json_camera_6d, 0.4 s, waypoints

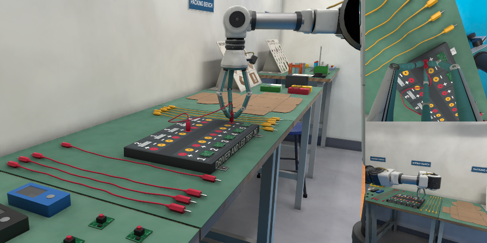R 157 -24 1094, -1 97 24, 5 25 -97, 11, tips 0 -13 200, 10 5 201, -10 5 200. Base. Camera 1102, 1 -97 -25
{"arm": {"position": [0.157, -0.024, 1.094], "rotation": [0.999, -0.004, 0.050, 0.050, 0.245, -0.968], "gripper": 0.011, "thumb": [0.000, -0.013, 0.200], "index": [0.010, 0.005, 0.201], "middle": [-0.010, 0.005, 0.200]}, "base": [0.000, 0.000, 0.000]}

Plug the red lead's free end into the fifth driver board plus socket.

{"arm": {"position": [0.158, -0.023, 1.096], "rotation": [0.999, -0.002, 0.051, 0.050, 0.244, -0.968], "gripper": 0.022, "thumb": [0.000, 0.013, 0.189], "index": [-0.023, -0.013, 0.183], "middle": [0.022, -0.013, 0.184]}, "base": [0.000, 0.000, 0.000]}
